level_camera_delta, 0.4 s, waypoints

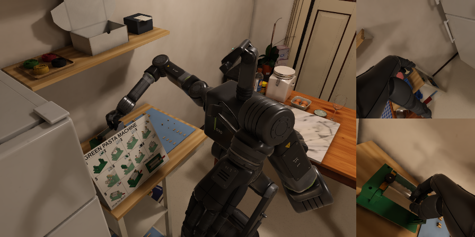R -374 920 1121, -3 100 2, -85 -4 52, 0, tips 14 40 124, 23 54 126, 6 54 125, -10 43 56, -22 41 51. L 57 468 295, 0 100 0, 77 0 63, 96, tips 15 12 123, 21 -106 124, 4 -106 125, -13 -107 122, -28 -104 102. Base. Camera 1090, -1 61 79, 100 2 0

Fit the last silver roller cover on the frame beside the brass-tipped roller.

R500511500500501500500t501516494i498492497m500491495r500500500l501499501 L500500500500500500500 B500500500
